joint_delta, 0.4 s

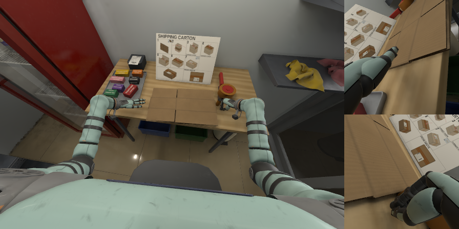R joints 19 16 7 84 63 -78 -16, 522 -265 28, 11 8 -99, 84 53 14, 0, tips 11 34 103, 19 40 105, 3 40 105. L joints 12 23 7 89 82 -85 -28, 465 283 23, 11 -12 -99, -67 73 -16, 23, tips 47 -87 62, 22 -118 85, 3 -128 86. Torso joints 360. Base. Camera 78 7 617, 53 5 -84, 9 -100 0

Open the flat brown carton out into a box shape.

R498485507461487536451501t500503499i500501500m500500500 L497474512440482533424501i500497497m500500500 B500500500
